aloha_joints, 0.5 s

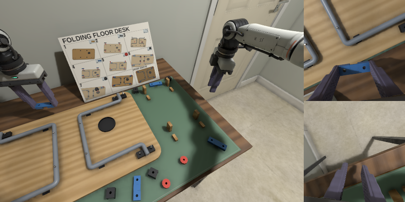R joints 88 35 -100 48 -84 82 -66, 606 -362 81, -1 0 -100, -98 21 1, 31. L joints 92 42 -100 62 -85 83 19, 579 356 106, 0 0 -100, 0 100 0, 67. Torso joints 371. Base. Camera 148 -11 538, 66 -10 -74, -14 -99 0
[1.606, 0.740, -1.748, 1.086, -1.478, 1.450, 0.339, 0.52, 1.540, 0.618, -1.740, 0.840, -1.467, 1.423, -1.144, 0.24, 0.371, 0.000, 0.000, 0.000]

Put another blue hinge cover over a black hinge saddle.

[1.604, 0.740, -1.749, 1.083, -1.478, 1.448, 0.335, 0.46, 1.540, 0.613, -1.740, 0.835, -1.467, 1.424, -1.144, 0.24, 0.371, 0.008, 0.000, 0.053]
